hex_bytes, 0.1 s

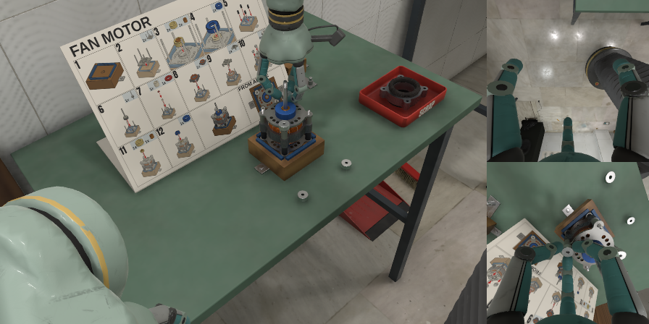R 43 550 708, 0 100 0, -52 0 -85, 18, tips 0 -17 146, 15 8 146, -14 8 146. L -127 444 125, 0 100 0, 35 0 94, 142, tips 0 82 147, 71 -41 147, -71 -41 147. Base. Camera 676, -5 72 69, 100 7 0

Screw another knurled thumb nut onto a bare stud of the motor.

7FF804800803804532E308008008008008008008008008008027FB802800800800000800800800800800800800800800800800800
